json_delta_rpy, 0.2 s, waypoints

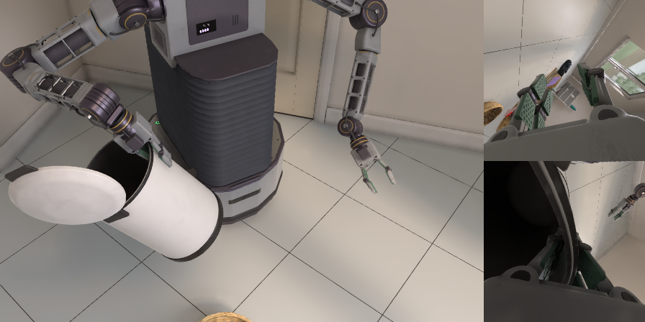R 447 -337 653, 25 50 -83, 17 82 55, 8. L 597 362 351, 93 -5 -38, 27 79 55, 57. Camera 1364 -590 1533, -64 34 -69, 47 88 0

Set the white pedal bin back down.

{"right": {"position": {"x": -17.8, "y": -48.5, "z": -12.8}, "rotation": {"roll": -0.3, "pitch": 0.3, "yaw": 2.3}, "grip": 0.00}, "left": {"position": {"x": -0.1, "y": -0.5, "z": 0.6}}}
